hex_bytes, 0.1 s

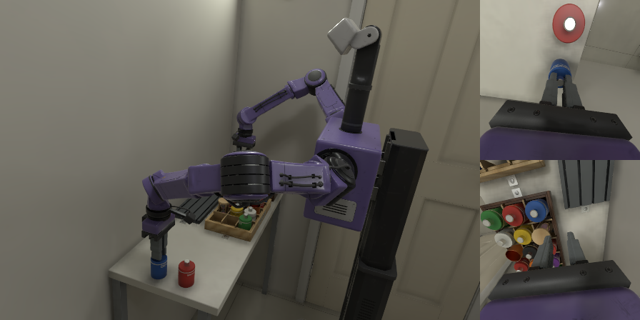R 62 553 1451, 0 100 0, -94 0 33, 30. L -179 606 791, 0 100 0, -33 0 -94, 15. Base. Camera 677, 3 36 93, 100 -9 0

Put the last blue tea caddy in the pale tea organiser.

800800800800800800AEB7FE7EE7E7800800800E7D800800800
